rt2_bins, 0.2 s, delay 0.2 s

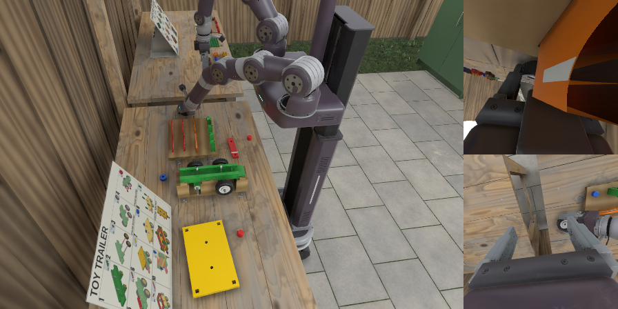R 318 -414 982, 0 0 -100, 0 100 0, 94. L 428 -326 780, 18 -70 -69, 97 25 0, 67. Base. Camera 418 981 1693, -13 -71 -69, -99 15 3

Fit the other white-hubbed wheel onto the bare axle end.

0 128 128 128 128 128 128 0 128 130 138 128 128 128 101 128 128 128
